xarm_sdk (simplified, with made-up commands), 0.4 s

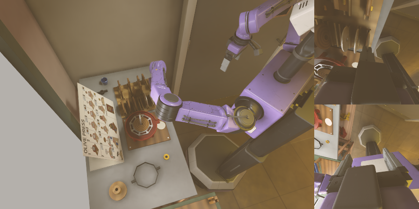R 260 40 432, 0 0 -100, 0 -100 0, 94. L 535 234 113, 0 0 -100, -45 -89 0, 3. Base. Camera 69 732 1085, 35 -38 -86, -71 -70 2
right.set_servo_cartesian([260.3, 40.3, 431.6, 180.0, 0.1, 0.0])
right.set_gripper_position(850)
left.set_servo_cartesian([535.0, 234.1, 113.1, -179.9, -0.2, -26.5])
left.set_gripper_position(29)
base.move(0.0, 0.0, 0.0)

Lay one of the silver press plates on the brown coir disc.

right.set_servo_cartesian([259.4, 40.0, 431.9, 180.0, 0.0, 0.0])
left.set_servo_cartesian([501.5, 251.0, 184.5, -165.7, -0.3, -27.1])
left.set_gripper_position(4)
